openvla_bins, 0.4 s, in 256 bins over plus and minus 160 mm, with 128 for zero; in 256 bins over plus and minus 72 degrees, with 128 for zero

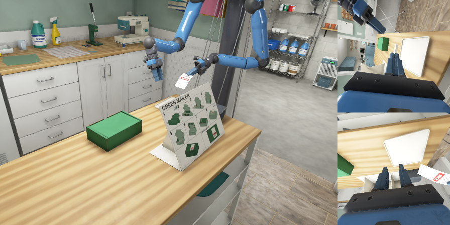R -61 -210 1472, 25 95 18, 62 -30 73, 30. L 133 -251 1554, -80 54 -27, 19 65 74, 0. Base. Camera 711, 8 -87 -48

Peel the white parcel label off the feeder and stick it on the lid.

128 128 128 128 128 128 81 128 128 128 128 128 128 0 126 66 128
